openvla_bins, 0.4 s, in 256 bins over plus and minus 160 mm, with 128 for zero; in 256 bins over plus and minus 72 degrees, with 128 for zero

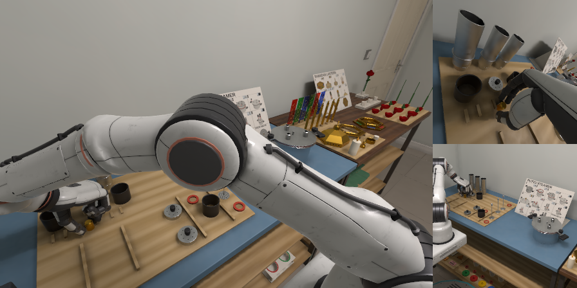R -390 236 637, -2 86 51, 25 -49 83, 30, tips 21 41 177, 33 91 178, 9 92 178, -14 57 94, -30 56 84. Base. Camera 571, 2 -86 -50

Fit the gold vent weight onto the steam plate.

128 129 128 128 128 128 38 128 134 128 128 124 128 128 125 128 128 128 128 128 128 128 128 128 128
